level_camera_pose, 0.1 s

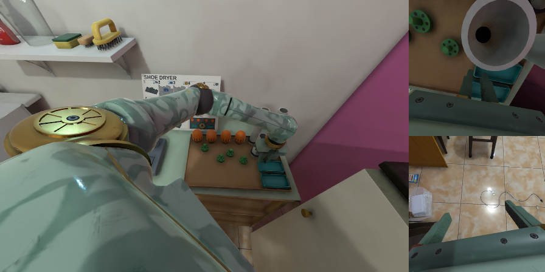R 93 873 -595, -4 81 -59, -97 -16 -16, 110. L 257 537 328, -1 100 -1, 100 1 -5, 16. Base. Head 50 49. Camera 1388, 0 75 66, 100 0 0
R523718101496581441403484484110 L564634332499600499600501495016 B500500500 E500500

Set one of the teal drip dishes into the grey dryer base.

L564635332500600500600500496016
